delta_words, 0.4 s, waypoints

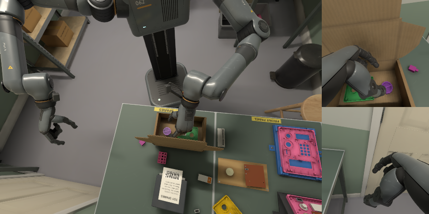R -469 580 127, 32 91 -27, -55 -6 -83, 39, tips 17 8 124, 27 84 125, 6 44 75, -13 40 67. L -33 622 150, -48 88 -1, -13 -5 99, 31, tips 17 -14 124, 26 -79 126, 6 -44 75, -13 -40 67. Base. Camera 1523, -12 92 36, 99 13 0

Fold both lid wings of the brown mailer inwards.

R right 128 up 32 near 27 tipaway 0 close 1t500499500i500500500m500499499r500500500 L right 143 up 73 away 24 tipaway 0 open 1t500500500i500500500m500500500r500500500 B500500500
